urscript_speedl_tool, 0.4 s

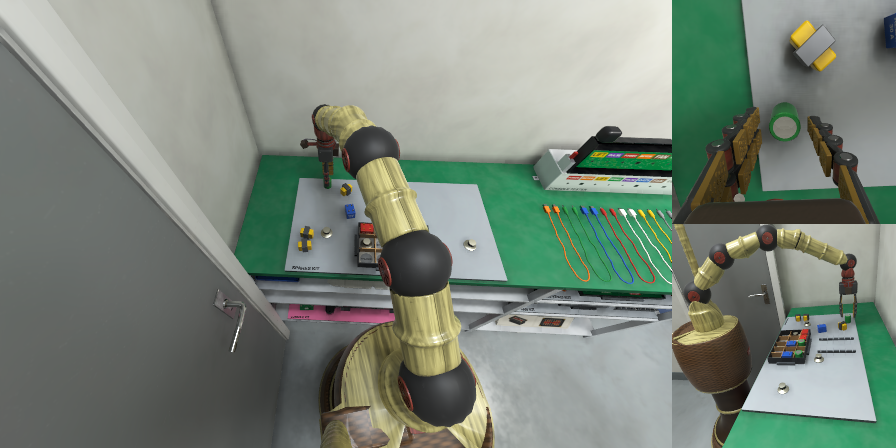R -33 816 757, 1 100 -1, -5 0 -100, 53. Base. Camera 1735, 0 84 54, 100 0 0

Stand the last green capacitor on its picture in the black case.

speedl(in_tool([-0.001, 0.001, 0.008, 0.01, 0.00, 0.00]), a=5)
rq_move(200)
set_base([0.000, 0.000, 0.000])
